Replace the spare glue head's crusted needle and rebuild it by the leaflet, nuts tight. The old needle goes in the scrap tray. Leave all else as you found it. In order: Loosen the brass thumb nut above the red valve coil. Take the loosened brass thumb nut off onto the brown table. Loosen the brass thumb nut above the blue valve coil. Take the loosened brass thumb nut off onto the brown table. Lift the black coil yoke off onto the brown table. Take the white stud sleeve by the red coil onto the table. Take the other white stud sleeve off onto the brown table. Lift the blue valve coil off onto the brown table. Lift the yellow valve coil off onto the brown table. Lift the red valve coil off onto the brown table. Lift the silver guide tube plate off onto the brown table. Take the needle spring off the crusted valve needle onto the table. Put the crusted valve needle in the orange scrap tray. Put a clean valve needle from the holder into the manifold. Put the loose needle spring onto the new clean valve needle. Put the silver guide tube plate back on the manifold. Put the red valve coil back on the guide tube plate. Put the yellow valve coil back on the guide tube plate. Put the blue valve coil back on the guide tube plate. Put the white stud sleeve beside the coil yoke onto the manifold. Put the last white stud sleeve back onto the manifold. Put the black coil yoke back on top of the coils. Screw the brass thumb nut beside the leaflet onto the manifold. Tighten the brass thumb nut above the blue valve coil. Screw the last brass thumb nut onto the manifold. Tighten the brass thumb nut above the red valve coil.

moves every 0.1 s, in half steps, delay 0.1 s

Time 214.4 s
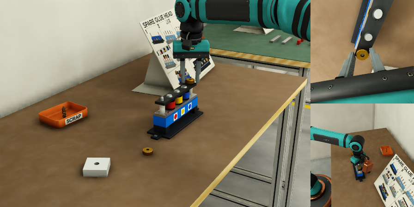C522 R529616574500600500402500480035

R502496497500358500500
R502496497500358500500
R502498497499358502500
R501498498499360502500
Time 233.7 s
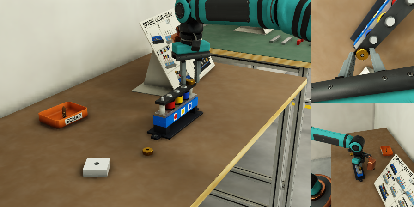C522 R529616574500600500405500469034

R497466490500494500500
R485452466500470500500
R471450433500438500508
R453460399500404500500
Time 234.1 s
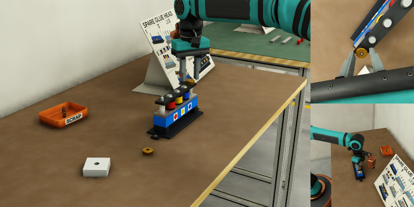C522 R527612571500600500408500461034

R442476378500384500500
R437490372499376502500
R435500368499372502500
R435506368497372500500
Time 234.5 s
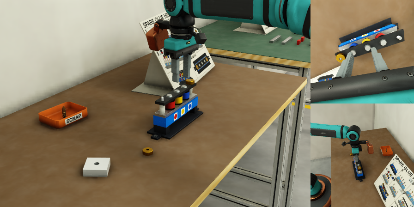C522 R518608552501600501449501414042

R436514366497372500500
R438524367497372500500
R438534370499374502500
R440550377499380502500
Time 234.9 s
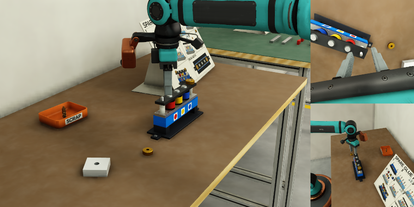C522 R508610533501600500511500401042

R443566384499388502500
R452588401497404500500
R462608418497422500500
R475608443497448500500
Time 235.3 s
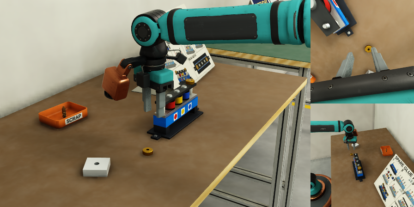C522 R498622513501600501574500432042

R487592468499470502500
R495560486
R501530496
R501510498
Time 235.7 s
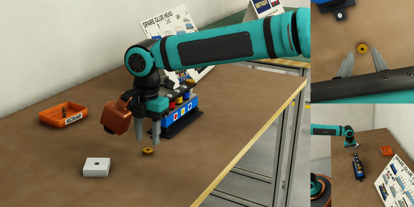C522 R495636507500600501585500447042

hold
hold
hold
R501514498
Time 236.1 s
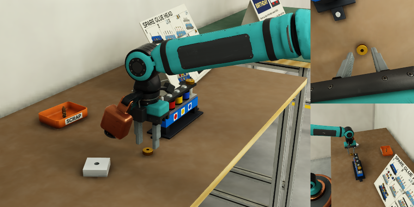C522 R495637507500600500585500447042

R501528498
R501534498
R502526501
hold
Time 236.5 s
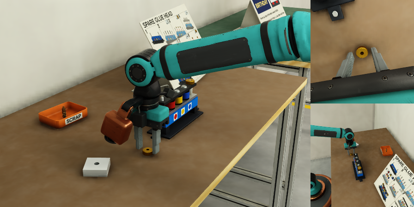C522 R495642507500600500585500447042

hold
R501500498
R501500498500500500460
R501498498500500500460
R501498498500500500460
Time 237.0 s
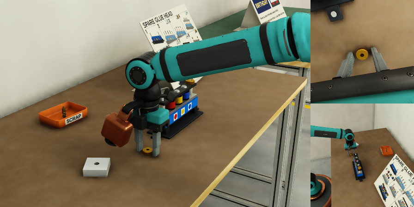C522 R495643507500600500585500447042

R501498498500500500490
R501498498500500500490
R501498498500500500490
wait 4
R502476501
R502450501
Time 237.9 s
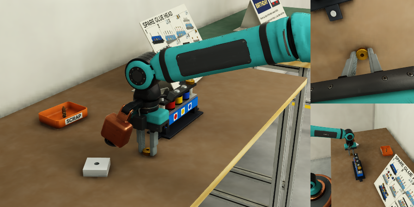C522 R495643507500600500585500447027

R504410505500496500500
R506382509500490500500
R510364523500478500500
R517366541500462500500
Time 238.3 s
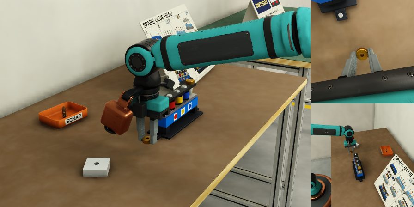C522 R495629508500600500586500449027

R527388571500436500500
R536418598500414500500
R542454617501398498500
R544480621501394498500
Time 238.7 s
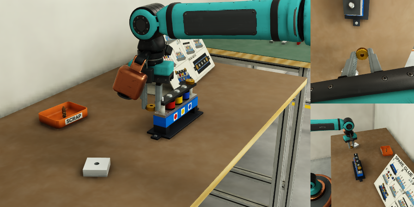C522 R499611520499600499599501484027

R538500602502410497500
R529510575501432498500
R517512543501462498500
hold
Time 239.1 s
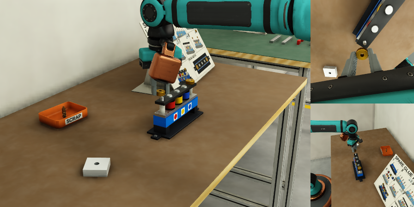C522 R505611536500600499595500533027

hold
hold
hold
R501506498
R500512500
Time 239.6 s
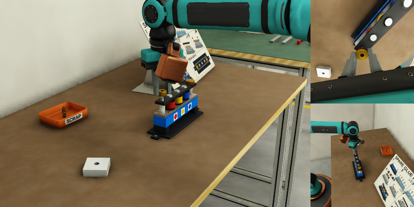C522 R506611537500600500593500536027

R502518501
R502518501
R501512498502498501500
R501506498
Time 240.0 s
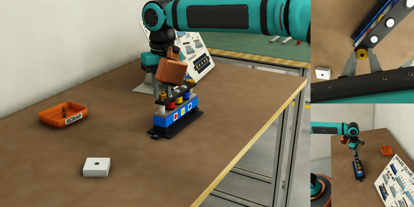C522 R506614538500600499593500536027

hold
R501500498500500500500
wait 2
R501500498500546500500
R501500498500592500500
